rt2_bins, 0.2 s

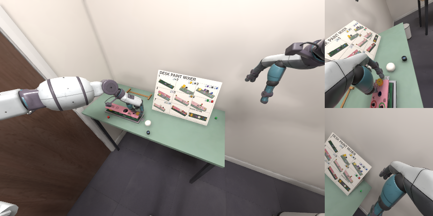R 616 -319 369, 0 0 -100, 100 0 0, 119, tips 21 -14 152, 30 130 154, 6 130 155. L 641 260 67, 2 1 -100, -31 95 0, 2, tips 6 -43 153, 38 -75 154, 9 -56 87. Base. Head 9 48. Camera 193 12 645, 66 11 -74, 16 -99 0

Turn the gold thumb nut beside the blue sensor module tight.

0 128 128 128 128 128 128 0 128 128 128 128 128 128 128 128 128 128 128 128 128 128 128 228 137 131 128 120 125 128 128 128 128 128 128 128 128 128
